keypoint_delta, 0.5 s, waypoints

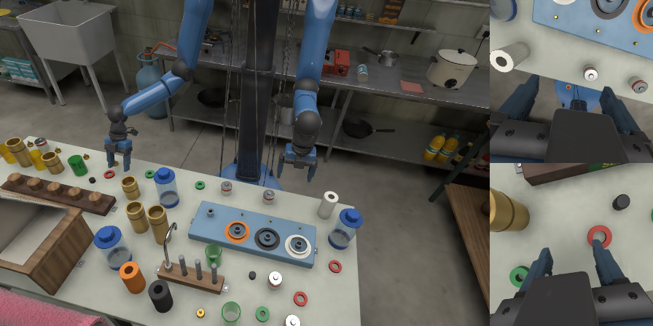R -482 868 822, -10 92 -37, -97 0 25, 62. L 212 700 654, 0 100 0, -99 0 14, 94. Base. Camera 925, 4 70 71, 100 -6 0

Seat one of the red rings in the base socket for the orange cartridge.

R464487492457496482479496531 L501500500 B500500500
